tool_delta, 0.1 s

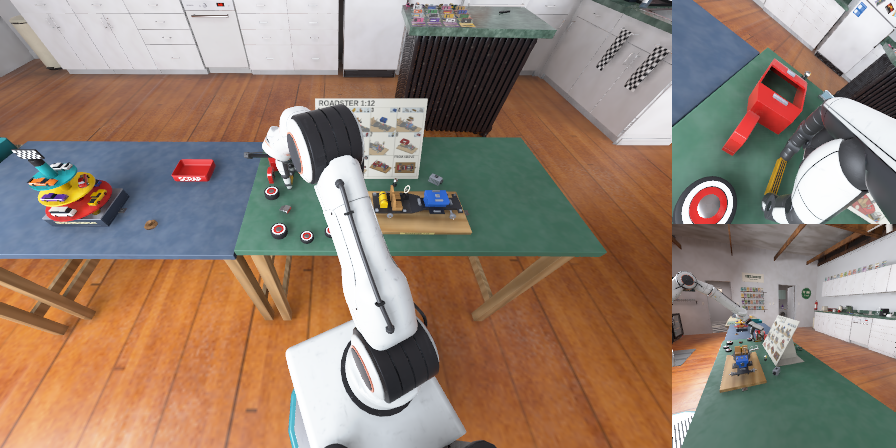R -184 711 784, 0 100 0, 1 0 100, 32, tips 22 30 176, 22 103 178, 9 62 99, -14 57 89, -30 57 80. Base. Camera 733, 0 79 61, 100 0 0

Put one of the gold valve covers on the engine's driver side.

R491498471500500504485t501518497i502484497m500500496r500500496l501501497
